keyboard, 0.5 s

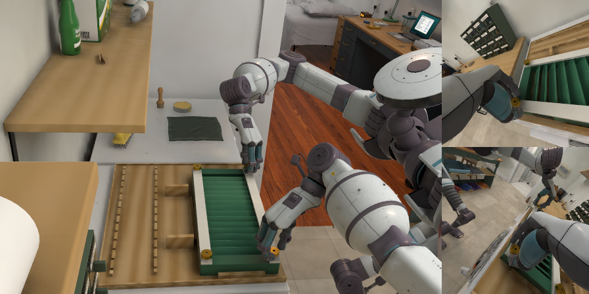R 145 745 1255, 1 100 -4, 31 -4 -95, 30, tips 21 32 153, 34 83 155, 9 83 155. L 190 742 847, -4 100 -3, 76 4 64, 30, tips 22 -33 154, 34 -83 155, 9 -83 155. Base. Camera 825, 3 48 88, 100 -7 0

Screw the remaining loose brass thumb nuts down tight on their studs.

R> r2 e7 x11 thumb 0 6 -2 index -1 -7 -1 middle -1 -6 -1 L> f1 s1 e6 x11 thumb 0 -4 -1 index 0 3 0 middle 0 5 -1
